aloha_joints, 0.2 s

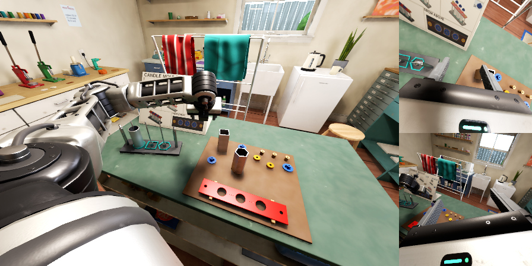R joints 53 56 -3 137 -102 64 3, 394 -161 457, 74 66 -7, 63 -66 40, 110. L joints 76 67 -70 121 -130 99 86, 469 353 182, 49 39 -78, 62 -78 0, 72. Torso joints 434. Base. Head 41 38. Camera 105 57 460, 60 52 -61, 66 -75 0
[1.319, 1.164, -1.215, 2.118, -2.275, 1.720, 1.500, 0.65, 0.925, 0.984, -0.044, 2.397, -1.774, 1.116, 0.046, 1.00, 0.434, 0.000, 0.000, 0.000, 0.719, 0.656]

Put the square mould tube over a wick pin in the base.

[1.297, 1.013, -1.228, 2.027, -2.337, 1.731, 1.508, 0.65, 0.915, 0.984, -0.039, 2.400, -1.775, 1.112, 0.044, 1.00, 0.435, 0.000, 0.000, 0.000, 0.717, 0.656]
